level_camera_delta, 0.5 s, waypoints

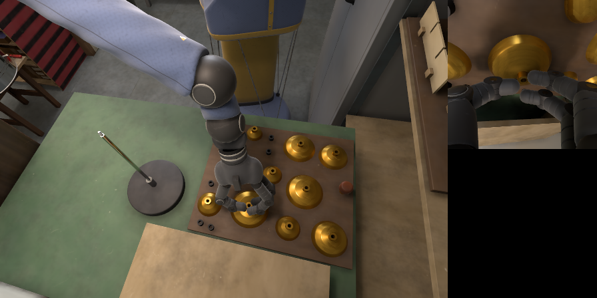R -2 643 161, 14 89 -43, 99 -16 0, 5, tips 0 -15 158, 15 16 160, -15 7 158. Base. Camera 1624, -9 88 47, 99 10 0

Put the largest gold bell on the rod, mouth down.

R499473500500500500495t500512494i500488495m500493497 B500500500
